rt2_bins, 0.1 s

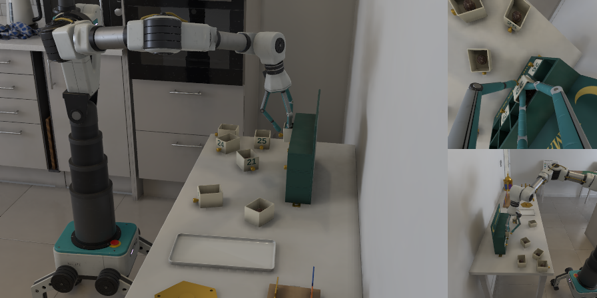R 730 -116 149, 21 8 -97, 98 -7 20, 12, tips 0 -22 198, 6 4 199, -6 4 199. Base. Camera 695 -1852 879, -9 90 -42, 100 10 0

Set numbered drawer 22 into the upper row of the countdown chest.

0 128 128 128 128 128 128 225 128 130 128 129 129 128 126 129 128 128 128 128
